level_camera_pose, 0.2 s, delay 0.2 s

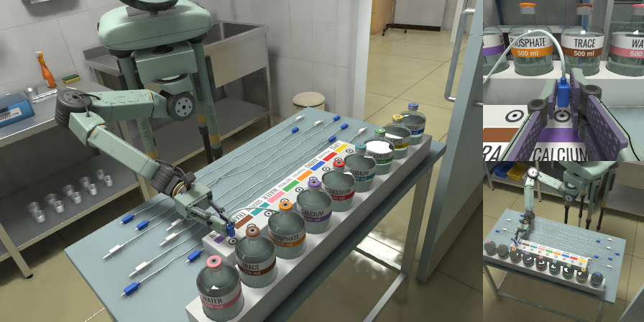R -105 567 631, 69 8 -72, -72 0 -69, 14. Base. Camera 666, -6 53 84, 99 12 0
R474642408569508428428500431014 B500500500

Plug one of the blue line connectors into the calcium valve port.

R474644408569509428428499431000
